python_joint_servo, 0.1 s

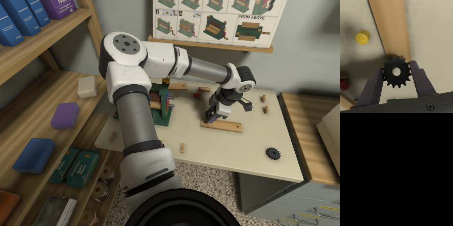R joints -35 109 108 110 88 79 16, 718 -76 60, 11 25 -96, -99 -2 -12, 44. Torso joints 676. Base. Head 10 50. Camera 246 14 604, 64 12 -76, 18 -98 0
arm.servo_j([-0.615, 1.902, 1.877, 1.914, 1.538, 1.382, 0.277])
arm.gripper.move(0.044)
torso.move(0.676)
base.move(0.000, 0.000, 0.000)
head.move(0.183, 0.868)

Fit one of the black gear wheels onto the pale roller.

arm.servo_j([-0.588, 1.911, 1.914, 1.928, 1.632, 1.507, 0.194])
arm.gripper.move(0.034)
head.move(0.181, 0.868)
